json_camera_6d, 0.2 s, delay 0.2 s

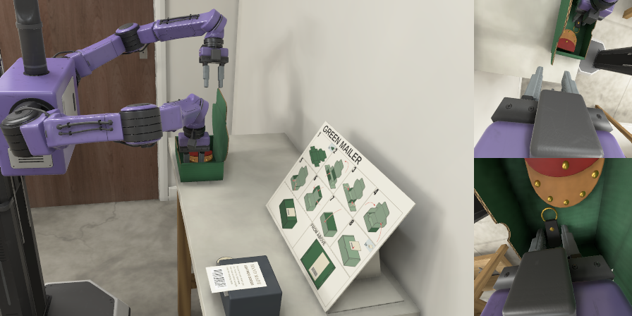R -141 36 1469, -5 89 45, 98 -4 20, 34. L -82 -258 1574, -1 100 9, -96 1 -26, 40. Base. Camera 1606, 6 -89 -46
{"right": {"position": [-0.141, 0.036, 1.469], "rotation": [-0.196, -0.456, 0.868, 0.979, -0.043, 0.198], "gripper": 0.034}, "left": {"position": [-0.082, -0.258, 1.574], "rotation": [0.263, 0.090, -0.961, -0.965, 0.013, -0.263], "gripper": 0.040}, "base": [0.000, 0.000, 0.000]}

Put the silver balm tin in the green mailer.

{"right": {"position": [-0.139, -0.001, 1.450], "rotation": [-0.195, -0.456, 0.868, 0.979, -0.042, 0.197], "gripper": 0.034}, "left": {"position": [-0.082, -0.258, 1.574], "rotation": [0.263, 0.090, -0.961, -0.965, 0.013, -0.263], "gripper": 0.040}, "base": [0.000, 0.000, 0.000]}
